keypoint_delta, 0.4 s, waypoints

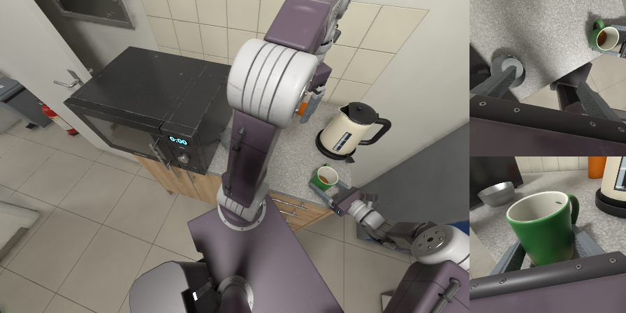R 354 679 293, -49 31 81, 85 0 52, 76. L 174 380 411, 0 100 0, 45 0 -89, 110. Camera 711, 0 85 52, 100 0 0

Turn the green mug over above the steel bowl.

R496481503510500506492499495 L500500500500500500500500500
